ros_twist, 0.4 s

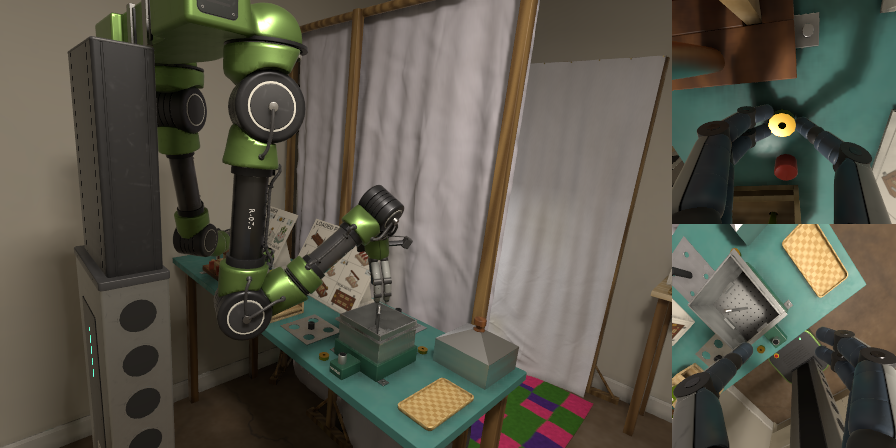R 391 -251 1072, 16 -2 -99, -57 -82 -8, 69, tips 0 -44 145, 12 43 147, -12 42 147. L 486 451 818, -3 1 -100, 98 -19 -3, 24, tips 0 21 145, 12 -20 147, -12 -20 147. Base. Camera -295 -846 1436, 65 72 -23, 75 -66 6

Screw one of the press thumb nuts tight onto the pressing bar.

right_twist: {linear: {x: 0.000, y: 0.000, z: 0.000}, angular: {x: 0.00, y: 0.00, z: 0.00}}
right_gripper: {position: 0.069}
right_thumb: {thumb_x: 0.000, thumb_y: 0.000, thumb_z: 0.000}
right_index: {index_x: 0.000, index_y: 0.000, index_z: 0.000}
right_middle: {middle_x: 0.000, middle_y: 0.000, middle_z: 0.000}
left_twist: {linear: {x: 0.000, y: 0.000, z: 0.000}, angular: {x: 0.00, y: 0.00, z: 0.00}}
left_gripper: {position: 0.005}
left_thumb: {thumb_x: 0.000, thumb_y: -0.048, thumb_z: -0.020}
left_index: {index_x: 0.000, index_y: 0.036, index_z: -0.013}
left_middle: {middle_x: 0.000, middle_y: 0.035, middle_z: -0.013}
cmd_vel: {linear: {x: 0.000, y: 0.000}, angular: {z: 0.000}}
